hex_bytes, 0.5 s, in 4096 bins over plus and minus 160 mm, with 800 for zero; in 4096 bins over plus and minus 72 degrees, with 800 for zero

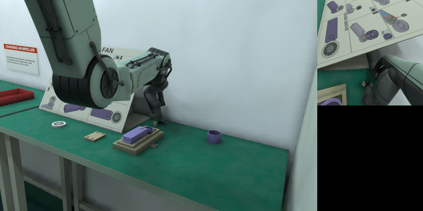R 8 326 911, 25 97 6, -25 0 97, 19, tips 22 30 129, 23 84 131, 8 52 90, -13 49 80. Camera 368, 2 30 95, 100 -5 0

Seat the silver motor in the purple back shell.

80F7FB8447F57F17CCD5E800800800800800800800800800800800800
